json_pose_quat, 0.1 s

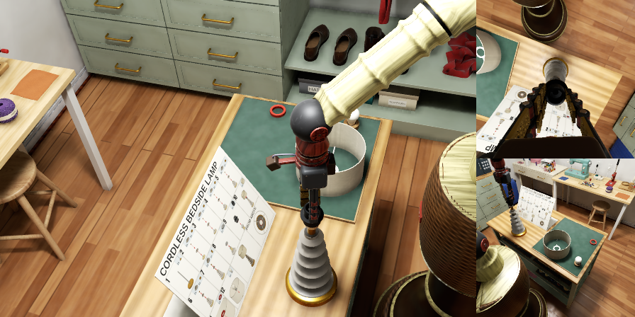R 478 243 351, -1 0 -100, -27 96 0, 36. Base. Camera 385 994 1383, 21 -63 -75, -97 -21 -9
{"arm": {"position": [0.478, 0.243, 0.351], "rotation": [0.003, 0.135, -0.991, 0.000], "gripper": 0.036}, "base": [0.000, 0.000, 0.000]}

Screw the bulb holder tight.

{"arm": {"rotation": [0.003, 0.102, -0.995, 0.000], "gripper": 0.029}}
